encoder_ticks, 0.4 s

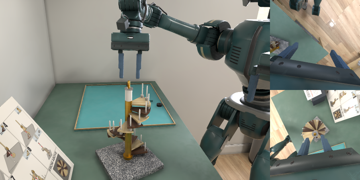R joints 112 33 -100 74 -70 82 -10, 576 -164 319, 17 20 -97, 77 -63 1, 38. L joints 98 47 -75 117 -76 106 -107, 379 174 292, 0 0 -100, 0 100 0, 110. Torso joints 362. Base. Camera 936 307 504, -59 -72 -37, -78 62 2
3325,2425,907,2888,1248,2986,1929,38,3158,2580,1198,3374,1187,3254,826,110,362,0,0,2048

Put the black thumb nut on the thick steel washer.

3366,2529,932,2978,1301,3058,1735,41,3158,2580,1198,3374,1187,3254,826,110,362,0,0,2048
